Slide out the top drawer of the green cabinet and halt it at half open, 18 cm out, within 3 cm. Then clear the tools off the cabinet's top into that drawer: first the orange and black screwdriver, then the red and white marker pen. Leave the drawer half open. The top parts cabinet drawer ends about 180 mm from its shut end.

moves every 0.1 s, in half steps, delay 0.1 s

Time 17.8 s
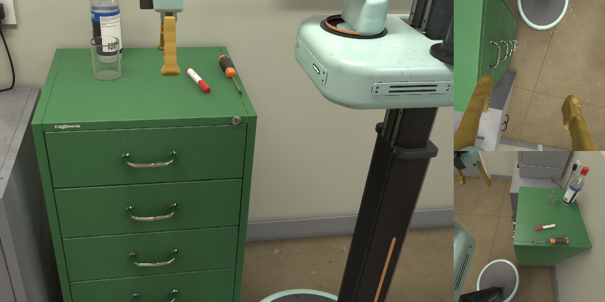C532 R477584456500600500516500401100e522500461

hold
R500504500
R500516500e500516500
R500530500e502532500
R500542500e500542500
R500550500e496544500
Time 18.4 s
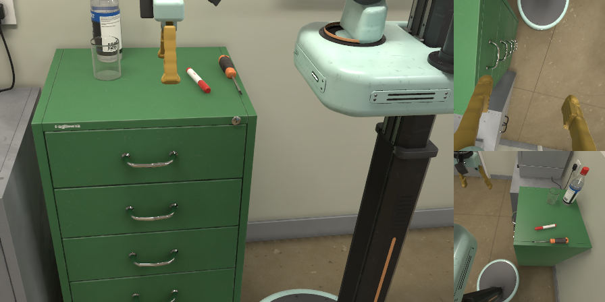C532 R477589456500600500516500401100e521503461

R500550500e496544500
R500544500e500542500
R500542500e500542500
R500540500e500540500
R500538500e500538500
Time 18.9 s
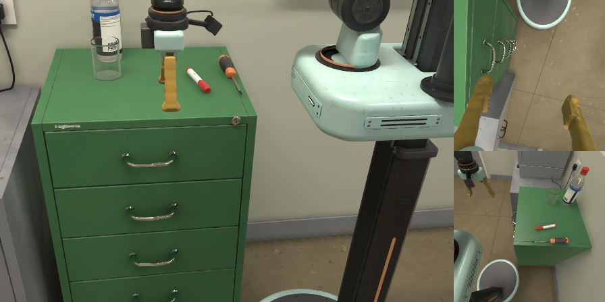C532 R477601456500600500516500401100e521515461

R500536500e502538500
R500540502e500540500
R500540500e500540500
R500534500e502538500
R500520500e506530502
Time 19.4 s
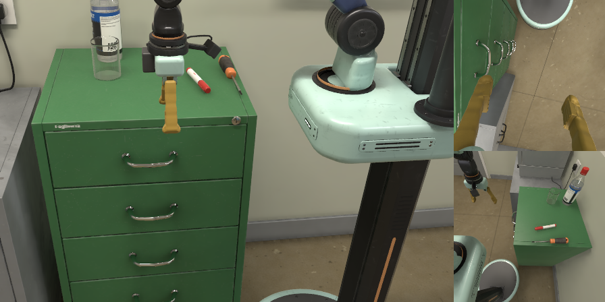C532 R477612456500600500516500401100e521526461

hold
hold
hold
hold
R500502500
R498506504500500500460
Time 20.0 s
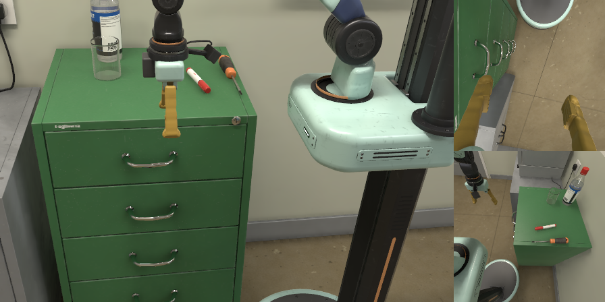C532 R477614456500600500516500401100e522530461

R495518512504500500460
R487534525508500502460
R480554539512500503500
R475568549516500503500
R471576558520500503460
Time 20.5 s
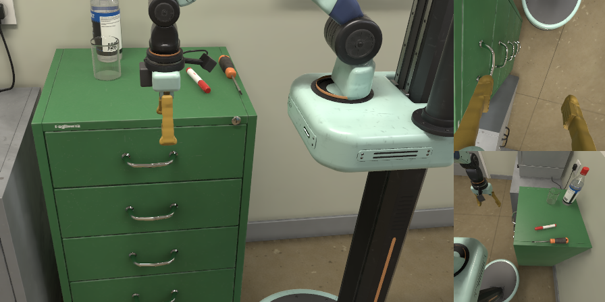C532 R476619460500600504516504401099e517534462

R467580562524500505464
R467580564530500508500
R467580564532500508500
R471582558528498506500
R479584551520498505500
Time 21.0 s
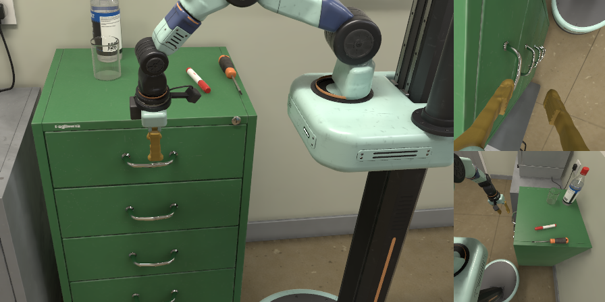C532 R467643477497596528515528405034e506552463

R486576539510500505500
R494562528
R497544518
R497528512
R496514506
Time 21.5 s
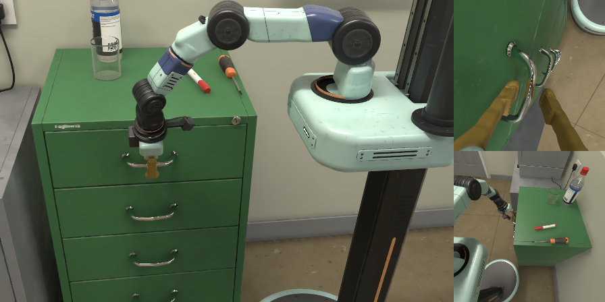C532 R464661487495593536515537408032e503570465

hold
hold
R500498500500500500468
hold
R500500500
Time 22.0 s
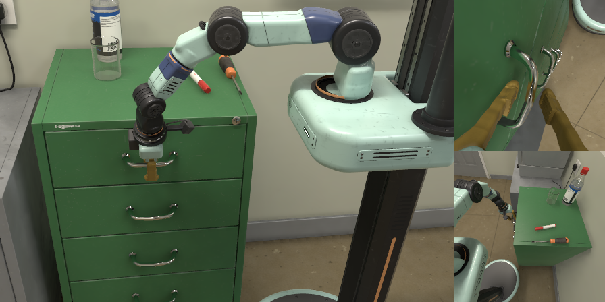C532 R463663488494593537515537408032e503572466

hold
hold
hold
hold
hold
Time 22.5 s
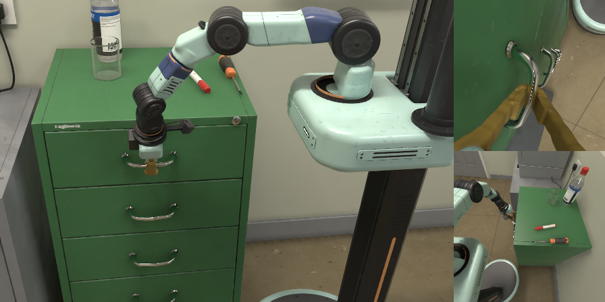C532 R463663488494593536515537408004e503572466

hold
R501500490
R503500480
R506500462
R509500441
R512500425
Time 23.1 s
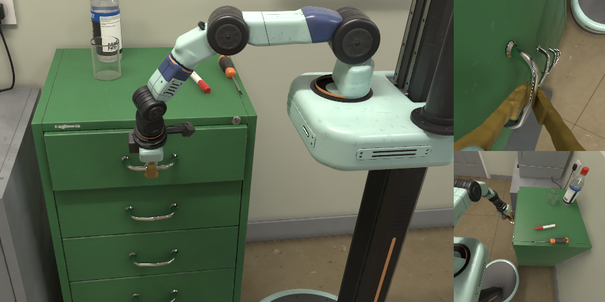C532 R464663483494593537515537408003e503571464

R512500419500500500500
R512500419
R512500421
R512500419
R514500417
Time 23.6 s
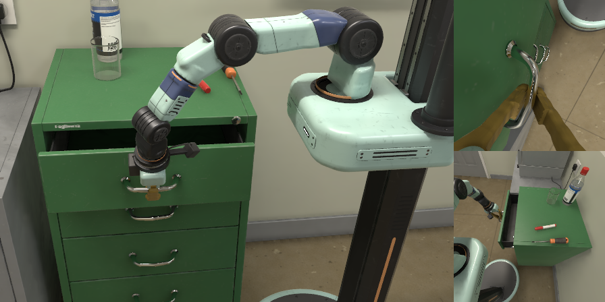C532 R467663463494593537515538409003e504571451

R512500423
R510500433
R507500448
R506500462
R503500478
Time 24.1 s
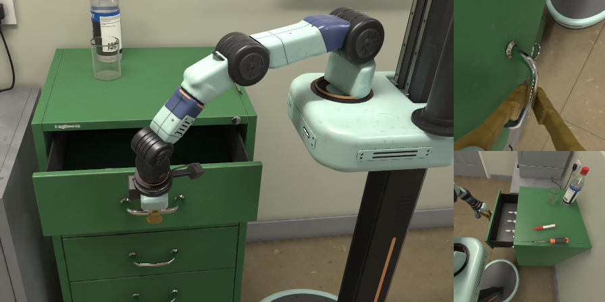C532 R470663446494593537516538409003e508575441

hold
hold
R500500498500500502526
hold
hold
hold
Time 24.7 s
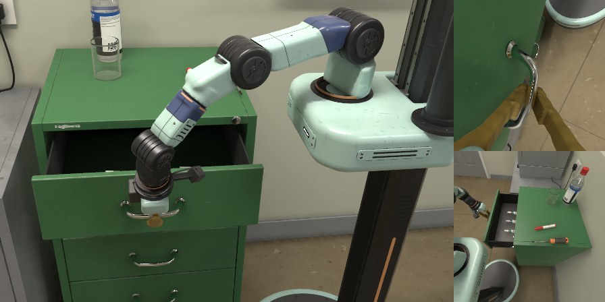C532 R471663444494593537516538409003e509576440

hold
hold
hold
R500488496
R501468490
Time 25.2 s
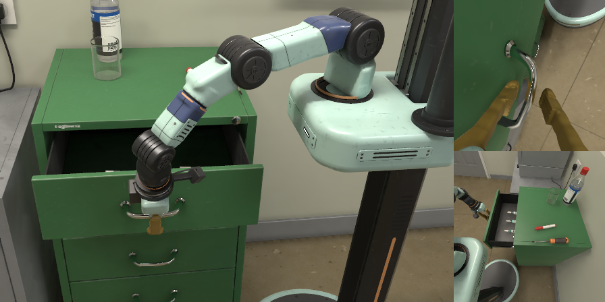C532 R471663443494593537515538409032e509576440

R507442484
R513420481502500500500
R526408497504502502500
R537404518506504502500
R543418548504512498500
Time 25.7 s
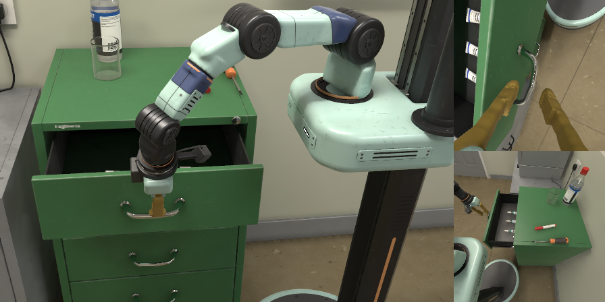C532 R474646440492592538515539409032e512559438

R542438576500520494500
R539458594496528492500
R536470604494532492500
R536478606491532490500
R534482606491532490500
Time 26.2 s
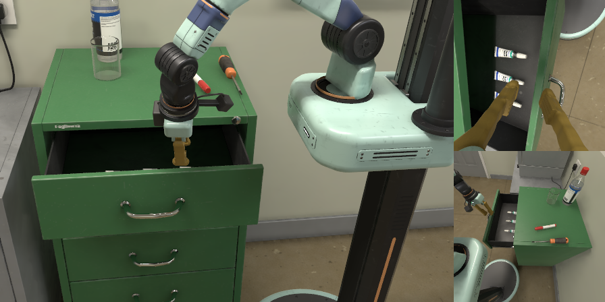C532 R484630460503593535498536407032e516538451

R534484606491534490500
R534484606491534490500
R534484606493534490500
R532484606494532492500
R530484605494532492500
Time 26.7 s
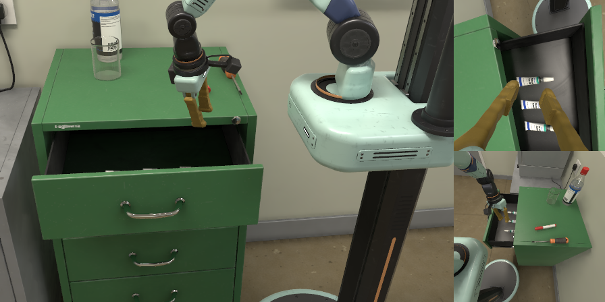C532 R493626488519596522472527408032e518534471

R529484599494532492500
R526488581494526492500
R519492559496516494500
R510494534500510496500
R503498514
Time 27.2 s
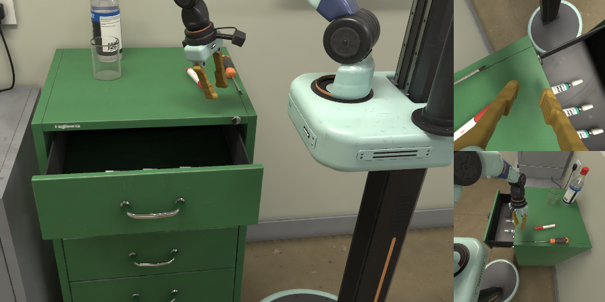C532 R500622511529596508451521415032e520537486

hold
hold
R503498518502506504527
R504496540505516510500
R508494568507526516500
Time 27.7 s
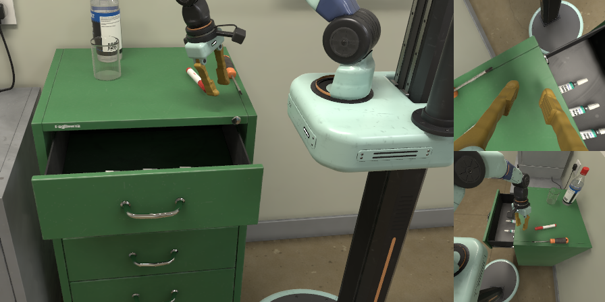C532 R500622514529595508448523418032e520538488

R511492588509534520500
R514492601511540523500
R514490607513544525500
R516490609515544525500
R514490607515544525500
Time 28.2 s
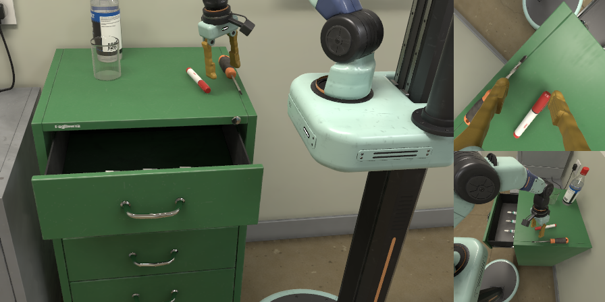C532 R503620537513599508421515441059e527540499

R514490605515542525500
R513490597513538523500
R510492578511530517500
R507496554509520512500
R502498528506510506500
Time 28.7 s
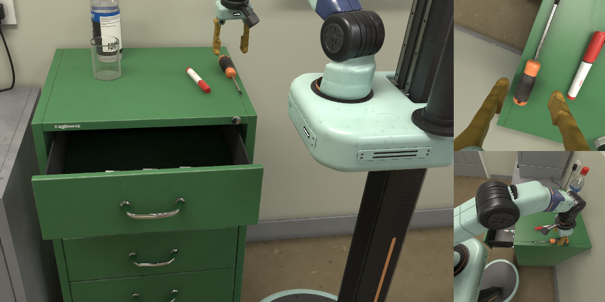C532 R507617563496599517403501474059e533549509

hold
hold
hold
R498518502
R496538506
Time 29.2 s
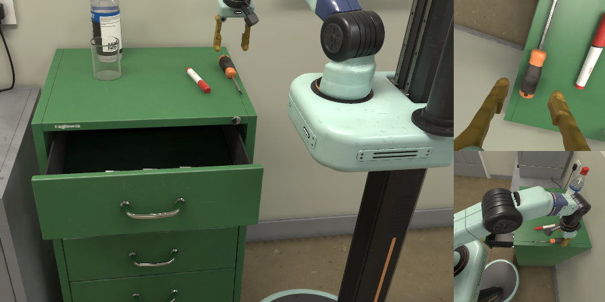C532 R507617567495598520402499478059e534551511

R494554508500498500500
R494560506
R496552506500498502500
R498536504
R498516502
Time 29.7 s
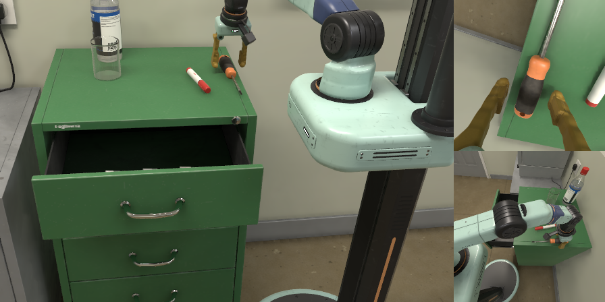C532 R506629568495598519403499477059e533560513

hold
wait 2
R500500500500500500460
R500500500500500500460
R500500500500500500460
hold
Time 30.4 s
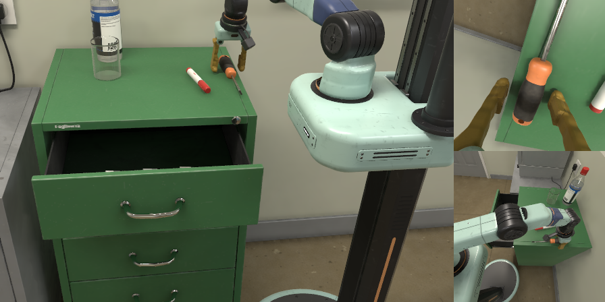C532 R506632568494598519403498477059e533562513

hold
R500500500500500500460
R500500500500500500490
R500500500500500500490
R500492500500500500490
R500480498
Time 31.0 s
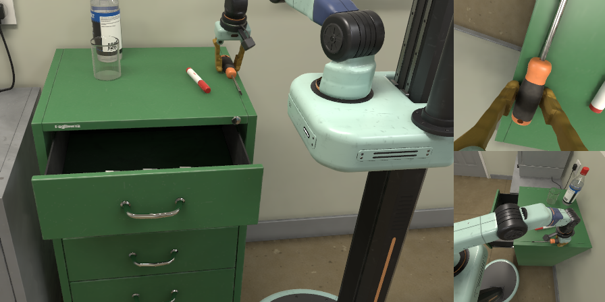C532 R506632568494598519403498477031e533562513

R497464490
R493452480
R491452476
R491462478
R495478486
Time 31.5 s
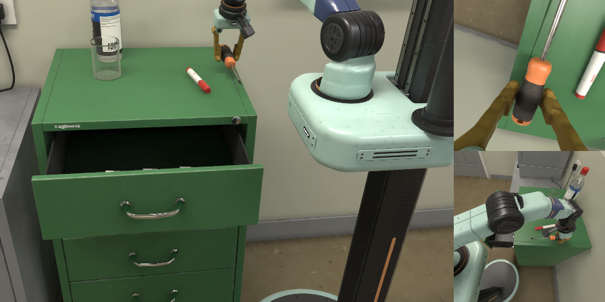C532 R504623565494598520403498477031e532552511

R498492494
R500498498
hold
hold
R493500484500492500500
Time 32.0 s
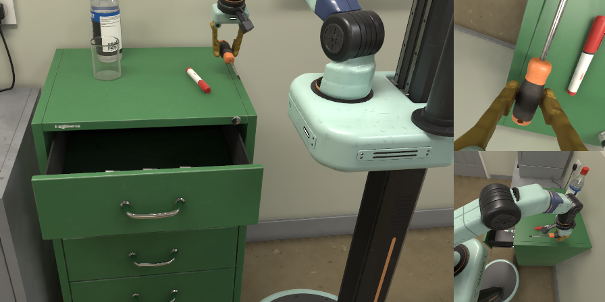C532 R504620563494598519403498477031e532550509

R484500465498482500500
R475500439494470500500
R467500418492460500500
R463500406492454500500
R461500400490452501500
